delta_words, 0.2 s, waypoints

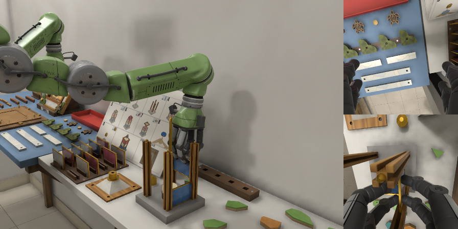R 38 425 930, -14 98 -11, 76 18 63, 0, tips 18 -8 146, 18 7 146, -18 7 146, -18 -9 146. L -463 338 1396, 0 100 0, 47 0 -88, 126, tips 18 74 147, 18 -74 147, -18 -74 147, -18 74 147. Base. Camera 561, 0 30 95, 100 -1 0

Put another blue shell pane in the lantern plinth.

R down 35 tipnear 1 tipleft 1t500509496i500488494m500488495r500512495 L right 0 tipaway 0 B500500500
